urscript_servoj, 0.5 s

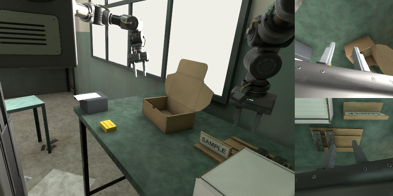R joints 90 34 -107 83 -64 -2 116, 611 -273 125, 15 7 -99, -40 92 1, 41. L joints 89 54 -98 98 -68 13 4, 512 329 171, -1 -34 -94, 76 -62 22, 44. Torso joints 800. Base. Camera 95 -570 372, 44 84 -33, 89 -45 6
servoj([1.5653, 0.5856, -1.8724, 1.4525, -1.1107, -0.0408, 2.0287]) # right
rq_move(161) # right
servoj([1.5531, 0.9495, -1.7059, 1.7107, -1.1886, 0.2273, 0.0664]) # left
rq_move(153) # left
set_torso([0.800])
set_base([0.000, 0.000, 0.0000])

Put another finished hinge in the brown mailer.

servoj([1.4477, 0.4819, -1.8796, 1.0447, -1.0312, 0.0140, 1.9743]) # right
servoj([1.5537, 0.9501, -1.7052, 1.7128, -1.1891, 0.2273, 0.0678]) # left
set_base([0.000, 0.000, -0.0003])
